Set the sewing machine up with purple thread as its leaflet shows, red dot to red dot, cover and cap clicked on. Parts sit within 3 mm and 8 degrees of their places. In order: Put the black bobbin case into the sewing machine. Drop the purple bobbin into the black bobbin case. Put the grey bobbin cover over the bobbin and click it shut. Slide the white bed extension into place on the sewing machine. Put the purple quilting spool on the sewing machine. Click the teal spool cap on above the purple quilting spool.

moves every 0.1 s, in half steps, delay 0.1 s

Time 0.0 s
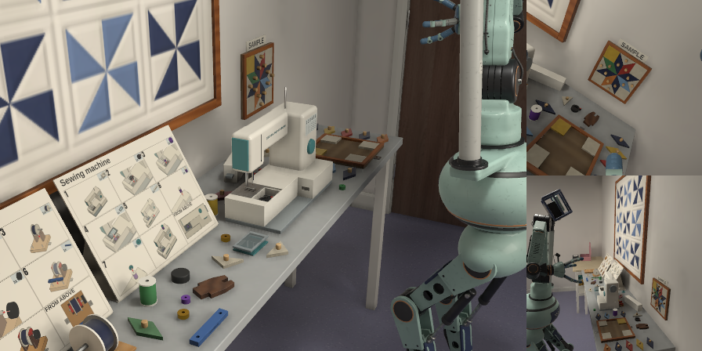C523 R625583758402507518518503598142t500418647i571541647m429541647e653517695

hold
B501502503
B504507512
B507515523
B510522534
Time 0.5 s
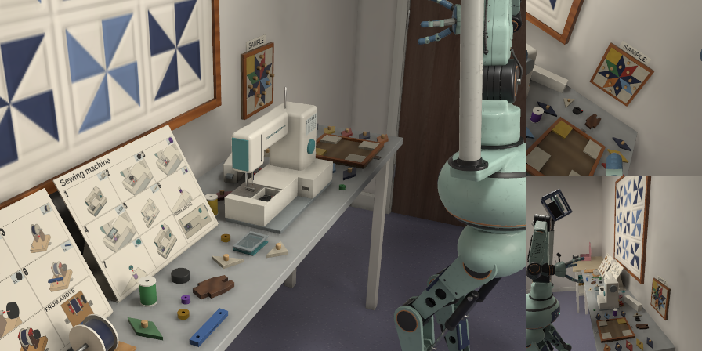C523 R622583757402507516516503599142t500418647i571541647m429541647e652517695

B513528543
B515531549
B515533552
B515533552
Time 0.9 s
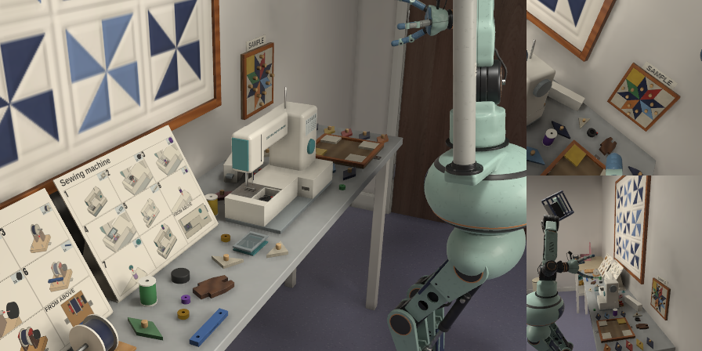C523 R598583748400507502503503600142t500418647i571541647m429541647e638517691

B514532550
B513529545
B511524537
B508517528
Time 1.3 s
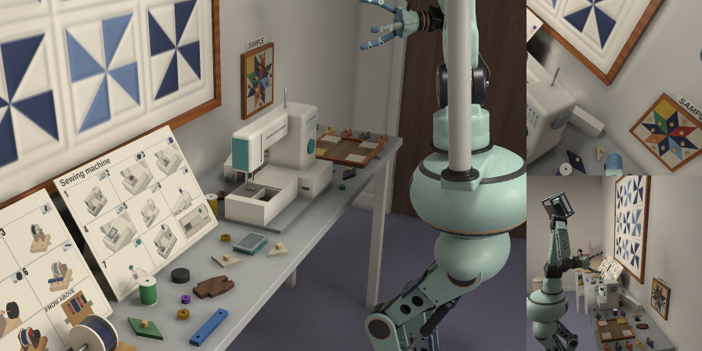C523 R574583734401507488488503599142t500418647i571541647m429541647e622517683

B505510517
hold
hold
R498504505504496498500t500502500i498499500m502499500 B500500500
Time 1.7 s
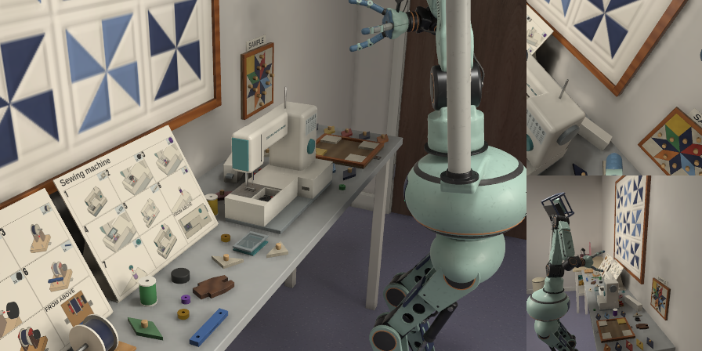C523 R568583729402507484484503599142t500418647i571541647m429541647e616517679

R493510508510490498500t500512500i490494500m510494500
R485522511517482494500i490494500m510494500
R481532520523474493500t500510499i491495499m509495499
R475542527531466495500t500507499i491495499m509495499
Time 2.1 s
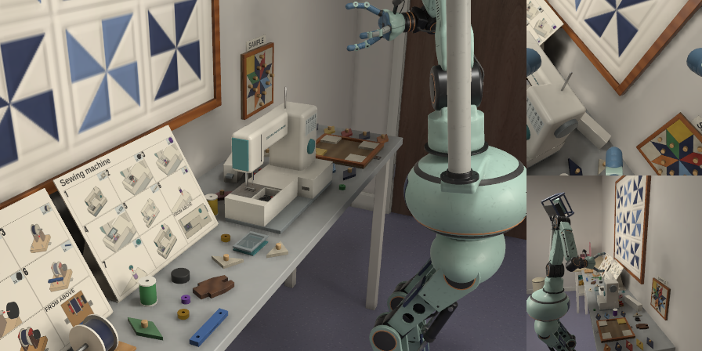C523 R566587731404512475474494596125t500429647i561535647m439535647e616518684

R472550529537460494500t500506500i490495500m510495500
R470554530538458496500t500505500i489494500m511494500
R471556531537458498500t500506500i489494500m511494500
R471558531538458500500t500507500i490494500m510494500
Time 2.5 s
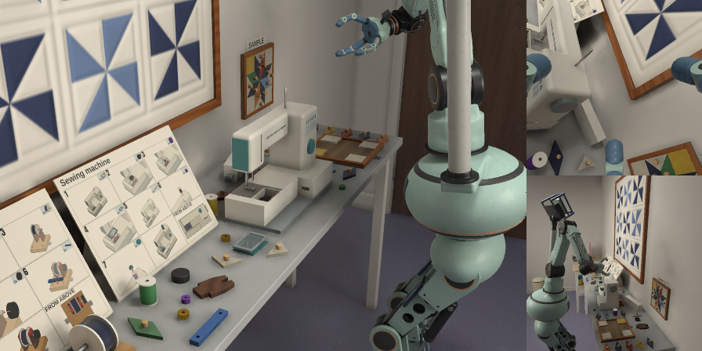C523 R560598737416525452446471579102t500437646i549529647m451529647e613524700

R471560531537456503500t500508500i490494500m510494500
R472560531535456504500t500509500i490494500m510494500
R472560531536456505500t500509500i490494500m510494500
R472558531535456508500t500509500i491495500m509495500
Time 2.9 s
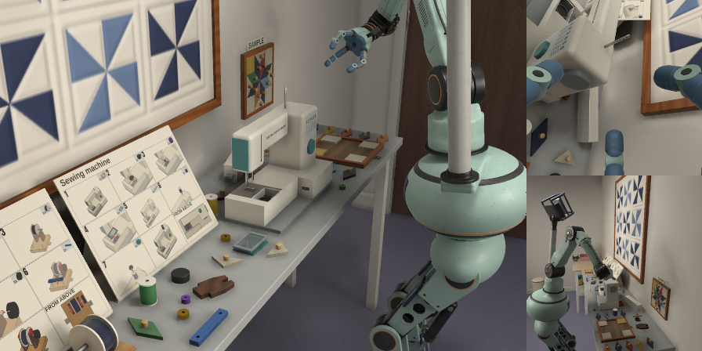C523 R554612743435539435425452546076t500447646i537522647m463522647e606534714

R472560531533454509500t500512500i496497500m504497500
R472558529531456510500t500512500i497498500m503498500
R472556529534456511500t500504500
R471554527534456511500t500507498i487493496m513493496
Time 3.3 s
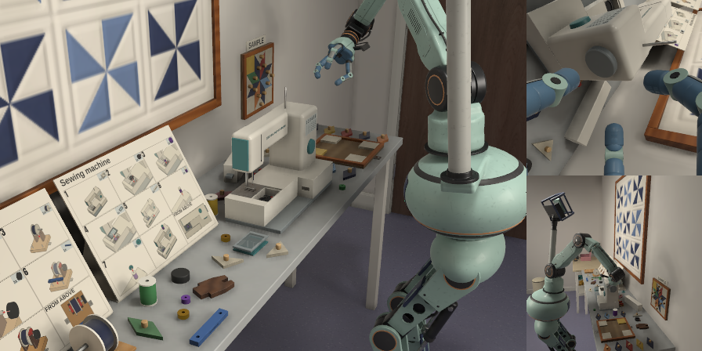C523 R549625750456552427420440504058t500461647i531518647m469518647e598545724

R471554527533454509500t500504500i499500500m501500500
R469554528534454511500t500509498i491495497m509495497
R467554529534456511500t500501501i506503502m494503502
R465554530534456511500
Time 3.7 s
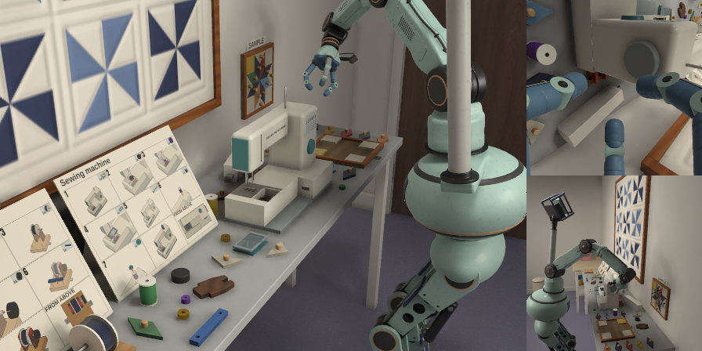C523 R543638756477568430432438462042t500468645i524514645m476514645e589555728

R465556530536458510500
R464558532536458510500
R465560534536456510500
R462564538538456511500
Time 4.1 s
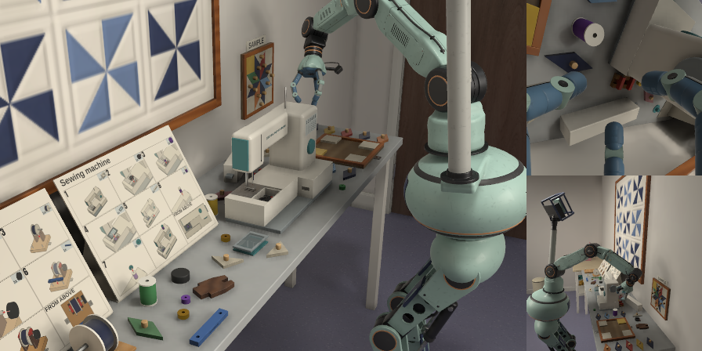C523 R535651763493583444456447427053t500466646i530517647m470517647e581563729

R462564538538458511500
R462564538537458509500
R461566540537456509500
R459566539537456509500
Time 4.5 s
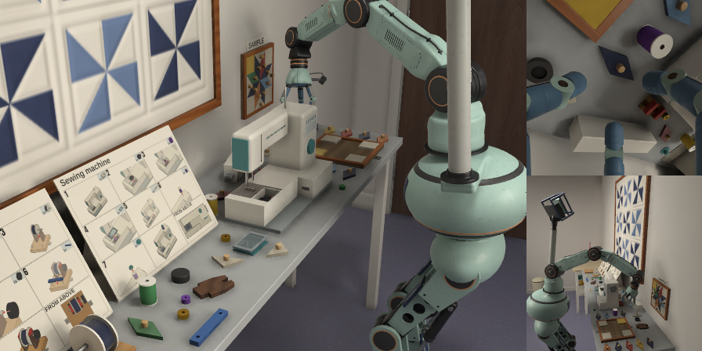C523 R527665772501595468487468406053t500466646i530517647m470517647e573569728

R460562537537456509500
R462552533533460509500
R466542527528466507500
R475530518520478504500
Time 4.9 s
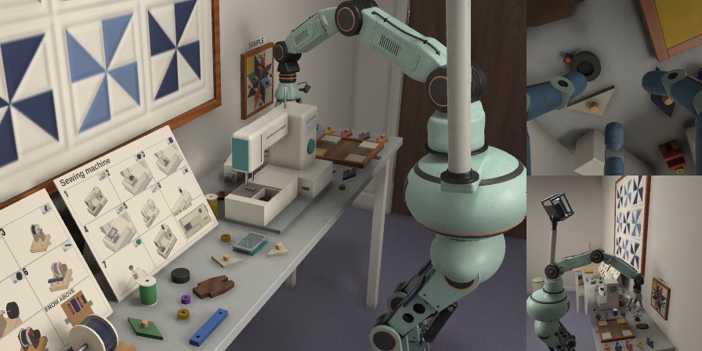C523 R519677781502600492520492402053t500466646i530517647m470517647e567575726

R486518509512488503500
R495506504505494502500
R498500501503498501500
hold
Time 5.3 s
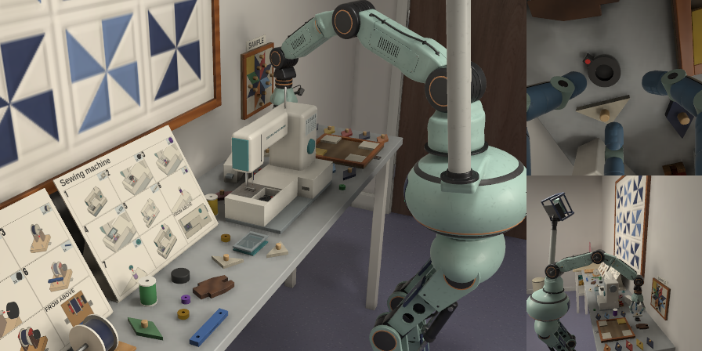C523 R516681783501600499529499404053t500466646i530517647m470517647e565577725

R500500500
R502502499
R504510500
R507520501
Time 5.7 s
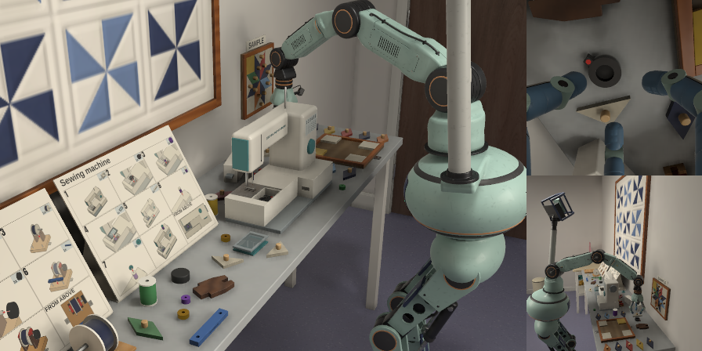C523 R516681783500600500529500404053t500466646i530517647m470517647e565576725

R511540499499502503500
R513556499
R510558498500502500500
R504550500
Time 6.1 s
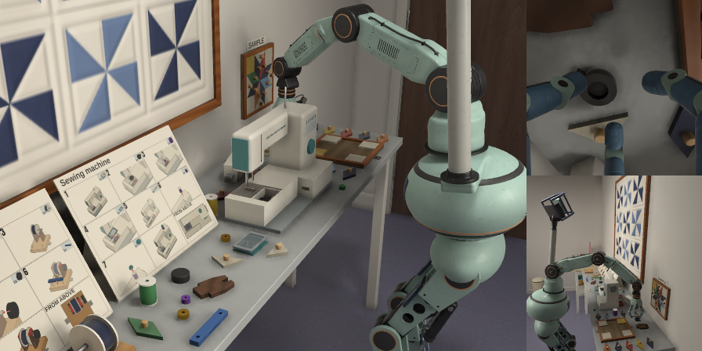C523 R518691783499600499528500404053t500466646i530517647m470517647e565580727

R502532499
R502518499
hold
hold
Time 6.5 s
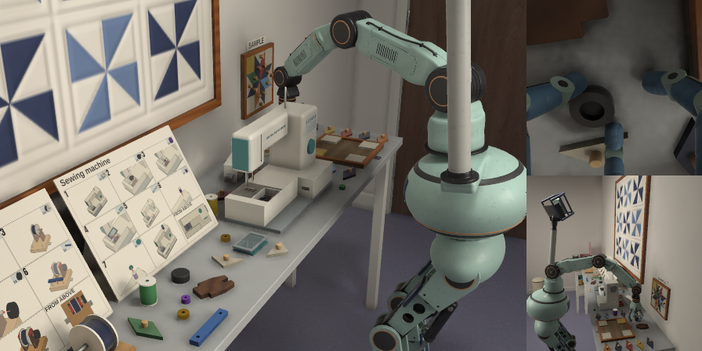C523 R519697783500600500527500404053t500466646i530517647m470517647e564585728

Rt500505500i495497500m505497500
hold
Rt500505500i495497500m505497500
Rt500505500i496498500m504498500
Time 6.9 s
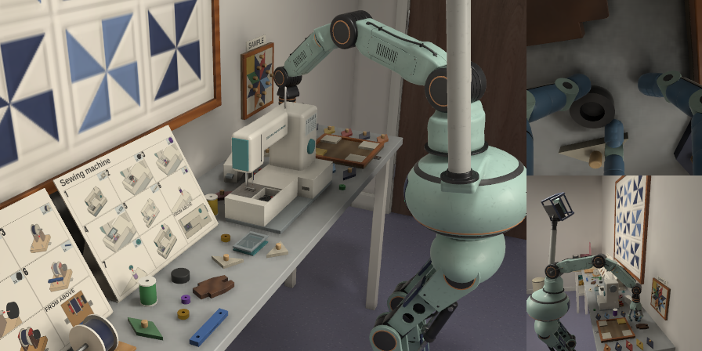C523 R519697783500600500527500404045t500470647i526515647m474515647e564585728

Rt500503499i496498498m505497498
Rt500503499i495497498m506496498
Rt500505498i494497498m507494497
R500498500i496498499
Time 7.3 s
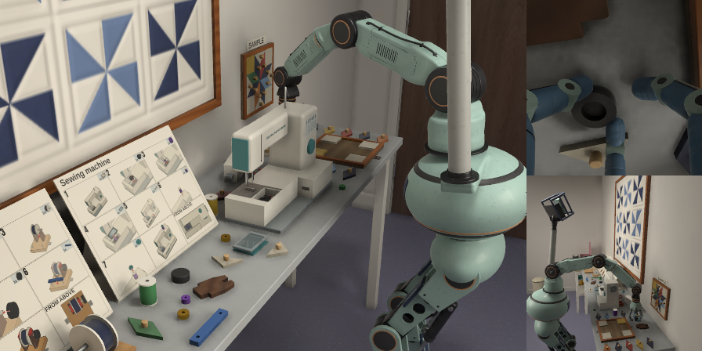C523 R519697783500600500527500404038t500471647i521512645m476515647e564585728

R500494500m505495498
R500486500
R500480500
R500476500m504493498
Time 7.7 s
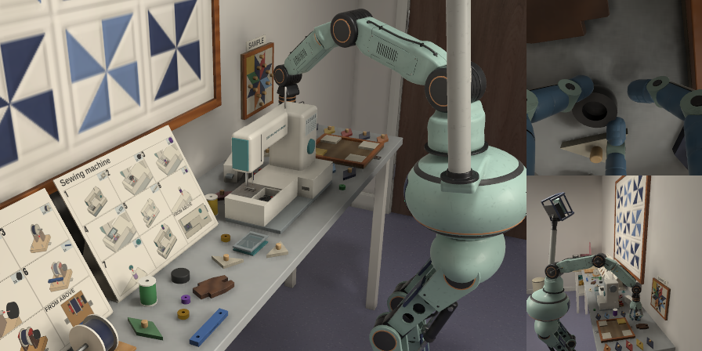C523 R519695783500600500527500404036t500472646i518511645m477515646e565583728

R500476500
R500480500
R500488500
R500494500
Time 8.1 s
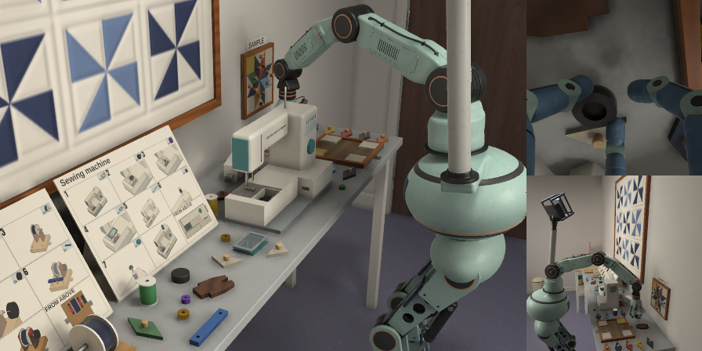C523 R519690783500600500527500404036t500472646i518511645m477515646e565580727

hold
hold
R499490494500502500500
R500476487499502498500m503493498
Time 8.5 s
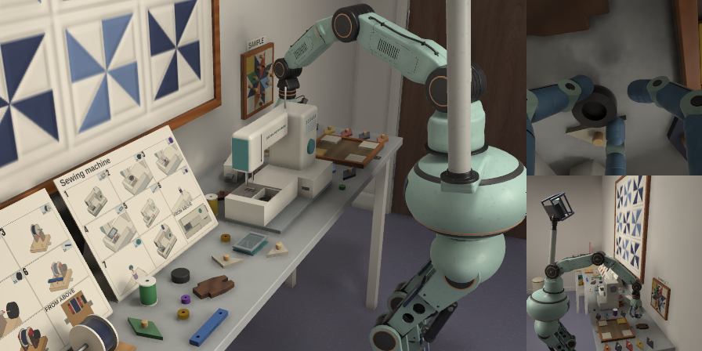C523 R519690782500600500527500404036t500472646i518511645m477515646e565580727

R503456472497502495500
R506440460497504493500
R509424447498506490500
R511414439498506490500
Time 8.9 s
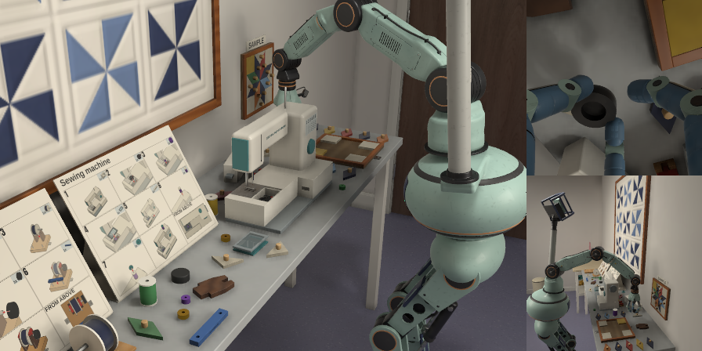C523 R520679776503600498524498403036t500472646i518511645m476514646e566571723

R516414435497506488500
R520414433497506488500
R523418432499508487500
R526418428501508488500
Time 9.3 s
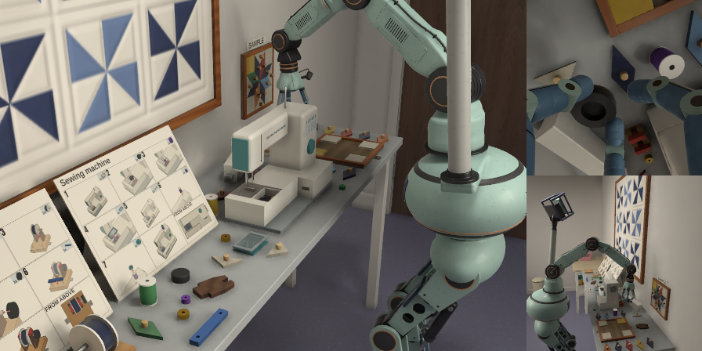C523 R524660761511599497519495402036t500472646i518511645m476514646e569554712

R527422426501506488500
R529424425501506488500
R531428424504508489500
R531430419507508490500
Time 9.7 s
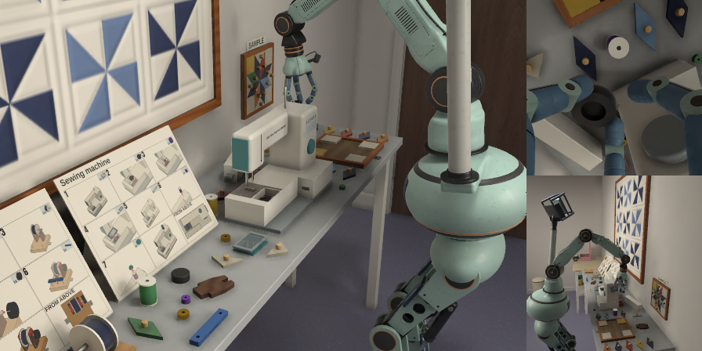C523 R530643745518598499514496401036t500472646i518511645m476514646e575539699

R532434412510506493500
R530440409513506494500
R523450403516504497500
R517460399520502500500
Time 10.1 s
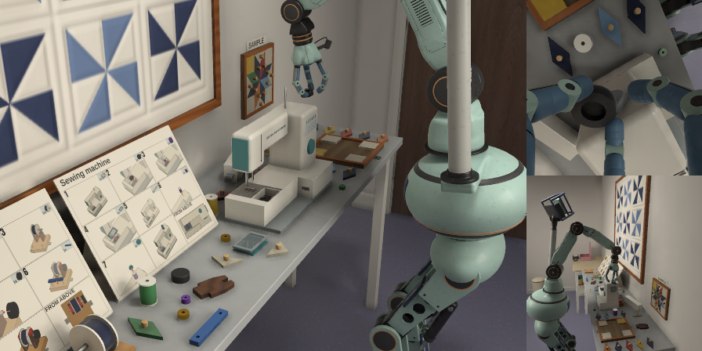C523 R537629726522597507509505401036t500472646i518511645m476514646e586527684

R513474395520500504500
R507492393519498509500
R501510394517496512500
R496524393515494513500
